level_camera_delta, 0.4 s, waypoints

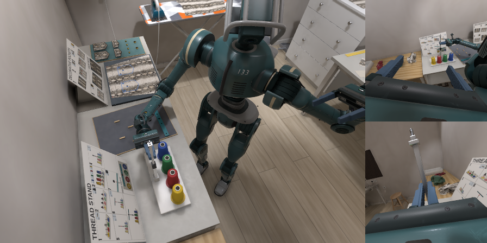R -117 825 460, 35 -9 -93, -94 -1 -35, 9. L 472 530 464, -91 33 -26, -13 38 92, 110. Base. Camera 1080, 1 79 62, 100 -1 0

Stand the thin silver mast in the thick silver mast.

R499509500500499499491 L500501500 B500500500
